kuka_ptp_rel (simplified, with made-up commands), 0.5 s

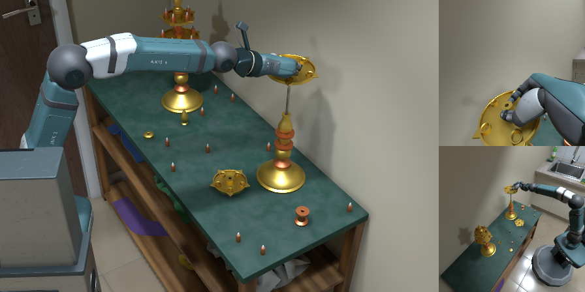R joints 70 16 89 10 69, 329 -644 410, 74 -41 -53, -48 -88 0, 9, tips 16 29 124, 15 62 125, 7 45 63. Torso joints 485. Base. Camera -988 -404 1253, 76 -3 -65, -4 -100 0

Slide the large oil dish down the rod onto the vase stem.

PTP_REL {A1 0.03, A2 -0.19, A3 -0.89, A4 1.06, A5 -0.01}
GRIP(0.0)
